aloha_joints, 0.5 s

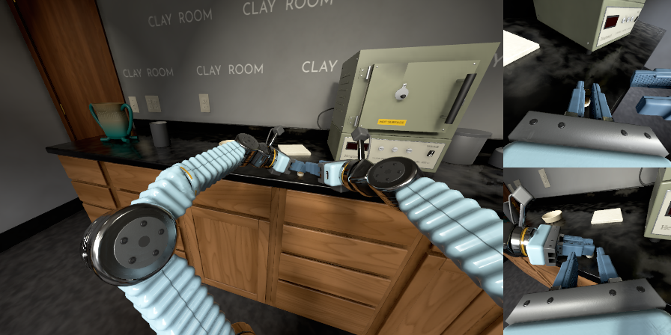R joints -60 39 -1 65 32 25 136, 397 390 970, 22 94 -27, 97 -23 0, 36. L joints 7 -25 -23 101 30 45 116, 415 463 936, 92 -14 -37, -15 -99 0, 15. Torso joints 236. Camera 15 84 1173, 43 80 -42, 88 -48 0
[0.115, -0.429, -0.394, 1.767, 0.524, 0.792, 2.018, 0.16, -1.042, 0.677, -0.017, 1.137, 0.560, 0.443, 2.379, 0.38, 0.236]

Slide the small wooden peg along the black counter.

[0.110, -0.426, -0.399, 1.762, 0.528, 0.802, 2.013, 0.36, -1.041, 0.677, -0.017, 1.136, 0.560, 0.444, 2.379, 0.38, 0.236]
